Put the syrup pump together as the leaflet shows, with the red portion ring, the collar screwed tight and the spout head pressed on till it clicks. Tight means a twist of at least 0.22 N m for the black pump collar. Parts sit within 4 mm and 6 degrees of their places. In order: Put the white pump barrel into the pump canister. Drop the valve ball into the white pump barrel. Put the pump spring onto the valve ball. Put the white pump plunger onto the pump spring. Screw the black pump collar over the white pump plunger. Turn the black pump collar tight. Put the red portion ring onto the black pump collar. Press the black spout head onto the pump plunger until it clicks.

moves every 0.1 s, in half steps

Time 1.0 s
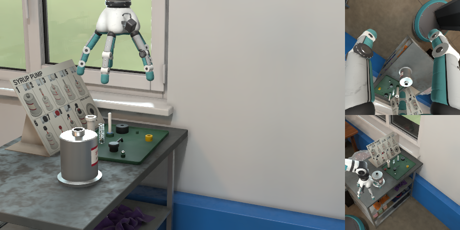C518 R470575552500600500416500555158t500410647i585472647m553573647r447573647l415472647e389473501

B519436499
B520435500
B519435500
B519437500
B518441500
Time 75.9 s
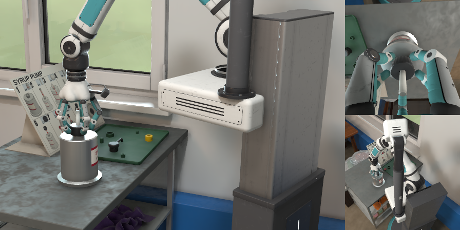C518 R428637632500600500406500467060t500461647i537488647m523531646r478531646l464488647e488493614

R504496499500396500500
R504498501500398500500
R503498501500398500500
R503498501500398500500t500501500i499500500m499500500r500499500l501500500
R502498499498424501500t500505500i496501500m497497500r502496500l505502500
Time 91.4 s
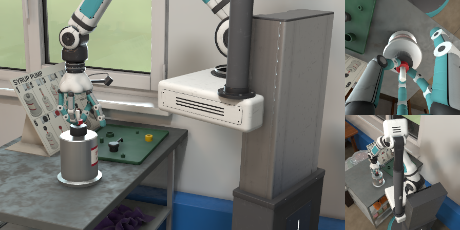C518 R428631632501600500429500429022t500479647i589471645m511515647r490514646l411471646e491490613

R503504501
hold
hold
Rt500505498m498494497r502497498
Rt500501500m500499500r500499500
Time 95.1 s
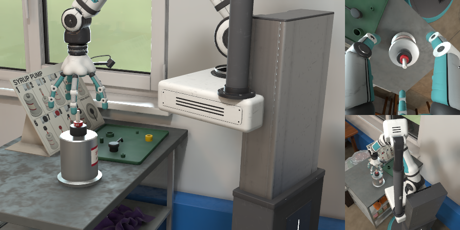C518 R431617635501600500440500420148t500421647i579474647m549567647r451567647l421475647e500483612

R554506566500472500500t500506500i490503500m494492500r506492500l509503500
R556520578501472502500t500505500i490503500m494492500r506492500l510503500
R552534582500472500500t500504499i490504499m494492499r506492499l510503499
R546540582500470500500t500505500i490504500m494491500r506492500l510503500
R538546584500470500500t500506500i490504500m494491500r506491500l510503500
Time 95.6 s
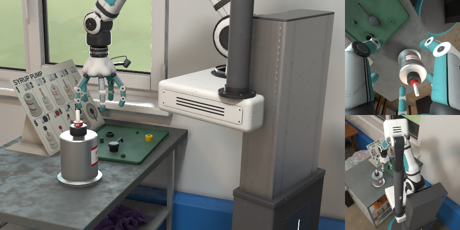C518 R444624656500600499465499406120t500430647i564479646m539554647r460554647l436479647e502485622

R532548584502472499500t500507500i489503500m493491500r507491500l511503500
R527554582502472499500t500507500i489503500m493491500r507491500l511504500
R521558582503472501500t500508500i489503500m493491500r507491500l511504500
R518564578503472501500t500508500i489504500m493491500r507491500l511504500
R512568574502470499500t500508500i489504500m493490500r507491500l511503500
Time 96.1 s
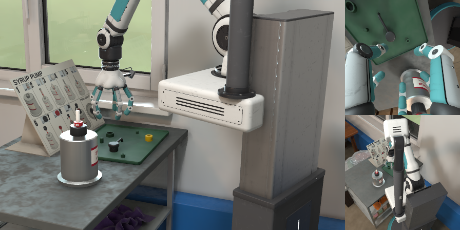C518 R450640678500600499491499400090t500442647i547484647m529541647r470541647l452485647e497496638

R506572568500470500500t500509500i489504500m493490500r507491500l511503500
R503574560501472502500t500510500i490503500m494491500r506491500l510503500
R502572544503472501500t500510500i495502500m497496500r503495500l505502500
R499564530503472501500t500511500i496501500m498497500r502496500l504501500
R499548515503472501500t500506500l502501500
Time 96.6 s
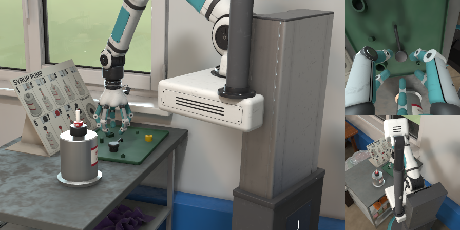C518 R450660693501600499519499402063t500457647i535489647m522530647r478530647l464488647e491513651

R500532506501474502500t500506500
R501514502501484502500t500503499i497501499m498497499r502497499l503501499
R504502499500494500500t500506498i493502497m495494497r505494497l508502497
R504498499t500501500i500500499m499500500r501500500l501500500
R502498499t500501501i503499501m502502501r499502501l498499501
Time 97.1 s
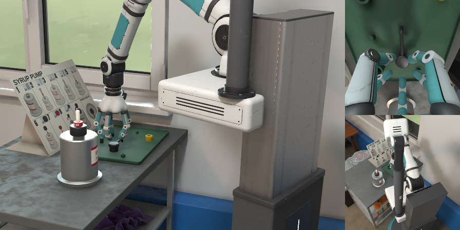C518 R450664693500600499531499405050t500464646i530490645m519526645r481526645l470490645e490517653

R502500499i502500502m501501502r499501502l498500502
R502508499500498500500t500504500i498501501m499498500r501498500l502501500
R503520501500496500500t500503499i497501499m498497499r502497499
R503528501t500509497i489503496m493491496r507490496l511504496
R503532501t500501500i499500500m500499500r500499500l501500500
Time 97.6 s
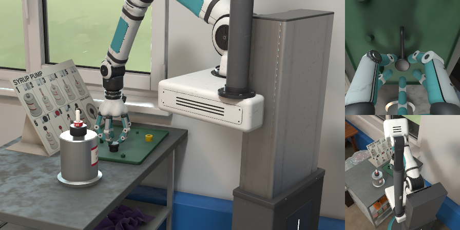C518 R450668694501600499533499406044t500469646i529491645m517524645r483524645l472491646e489520654

R502526499t500505499i493502498m496494498r504494498l507502498
R502520499t500498502i504499502m503503502r497504502l496499502
R502510499503498501500t500498501
Rm503504502
R502498499500500500500
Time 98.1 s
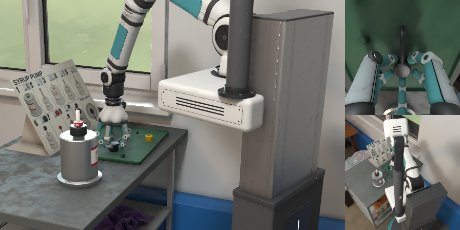C518 R450673694500600500534500406046t500469647i529491646m518524646r482525646l471491646e488524655

Rt500502500i499500500m499499500r501499500l502500500
Rt500505500i496501500m497496500r503496500l505501500
Rt500505500
Rt500505500i496501500m497496500r503496500l505502500
Rt500505500i496502500m497496500r503496500l505502500
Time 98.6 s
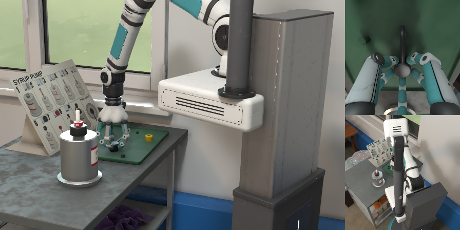C518 R450673694500600500534500406037t500474647i526491647m516521647r484521647l475492647e487524655

Rt500500499i496502500m499500500r501500500l501500500
Rt500503499i496501499m497496498r503496498l505502498
Rt500510495i488504494m491488493r509488493l514505493
Rt500516493i480506489m486482488r513482488l522507488
Rt500513494i484505491m489485491r511485491l518506491
R502496499
R502482499500504500500
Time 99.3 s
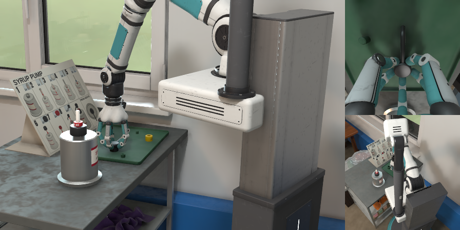C518 R450673694500600500534500406034t500476646i524492646m515520646r485520646l477492647e488524655

R501466497500508500500
R499442492500518500500
R497424484500528500500
R491410472500532500500i484505491m488485490r511485491l518506490
R486406456500532500500t500514493i481506490m487483489r512483489l520507489
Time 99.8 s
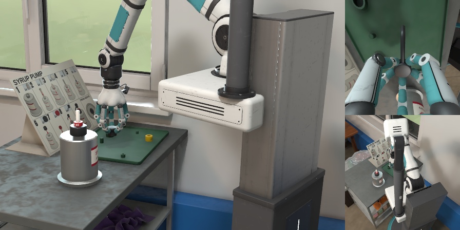C518 R448654689500600500512500401034t500476646i524492646m515520646r485520646l477492647e491511649

R482408445500532500500t500516492i479507488m485481487r514481488l522507487
R479414437498532501500i478507488m485480487r514480487l523508486
R477418432498532501500t500517492
R475424426499530498500r514481487
R474428422499530498500
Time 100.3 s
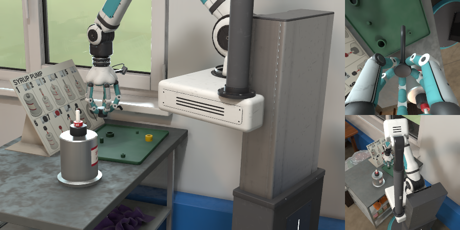C518 R442634673500600500485501401033t500476646i524492646m515520646r485520646l477492646e496494633

R473432418498532501500
R474436416498532501500
R474442414498532501500
R471446413498532501500
R470450411498532501500
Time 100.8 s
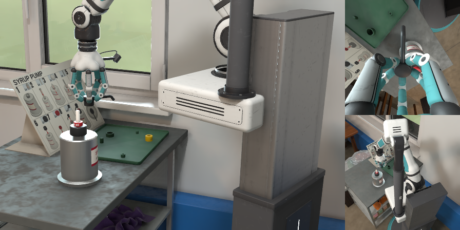C518 R434616647500600500453500412033t500476646i524492646m515520646r485520646l477493646e501484618

R471460419500532500500
R477474430499532498500
R486490450498532501500
R492502469498530501500
R497504486498518501500
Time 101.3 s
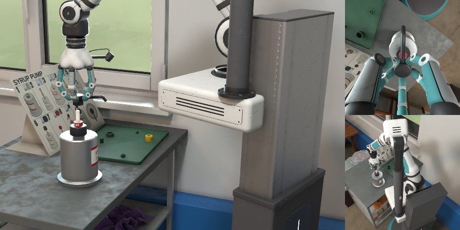C518 R429612632501600500430501429033t500476646i524492646m515520646r485520646l477493646e502482610

R501500496
hold
hold
R503510501
R503520501500498500500
R503520501
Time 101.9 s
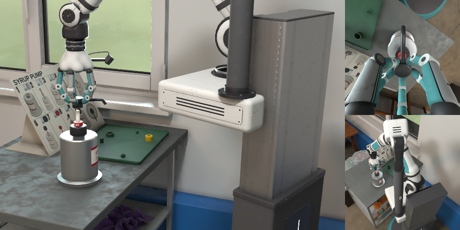C518 R428615632501600500430500429033t500476646i524492646m515520646r485520646l477493646e500483611

R503514501501498502500
R503512501
R504512501
R502512499
R502514499
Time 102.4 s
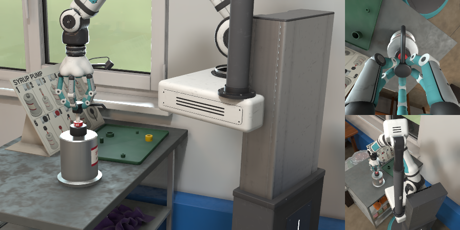C518 R428618632500600500430500428033t500476646i524492646m515520646r485520646l477493646e498484611

R502518499
R504518501
R504522501
R504524501
hold
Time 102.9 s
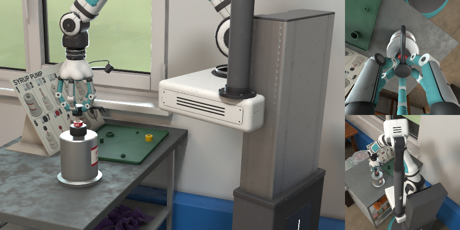C518 R428621632500600500430500428033t500476646i524492646m515520646r486520646l477493646e497485612

hold
R504512501
R504508501
R504502501
R504498501t500513494i483506491m488485491r511485491l518506491
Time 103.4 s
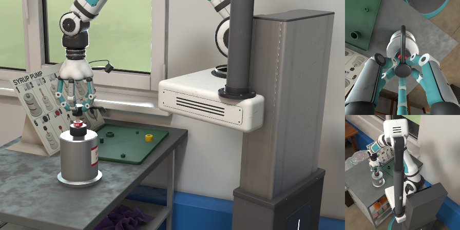C518 R428620632500600500430500428033t500476646i524492646m515520646r485520646l477493646e497485612

Rt500504498i494502497m496495497r504495497l506502497
Rt500499500i501500500m501500500r500501500l500500499
Rl499500500
Rt500499500m500500499r500500499
Ri500500499m500501500
Rt500497500i502499500m501502500r498502500l498499500
Rt500494500i506498500m503505500r496505500l494498500
Rt500494500i506498501m503505500l493498500
